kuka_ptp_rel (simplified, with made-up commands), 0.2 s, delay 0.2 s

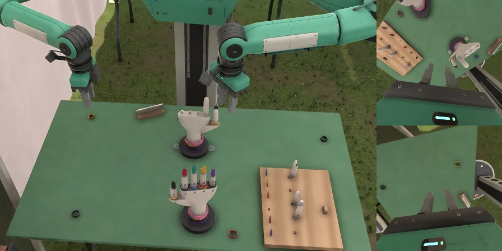R joints 70 62 -81 129 -102 89 -28, 434 -259 178, -1 1 -100, -100 -8 1, 31. L joints 96 45 -97 121 -88 85 30, 478 163 253, 0 0 -100, -72 -70 0, 32. Torso joints 667. Base. Camera 1388 207 1094, -69 -12 -71, -16 99 -1

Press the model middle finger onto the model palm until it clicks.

L: PTP_REL {A1 -1.33, A2 2.05, A3 -0.16, A4 -3.72, A5 -0.69, A6 -0.41, A7 10.27}
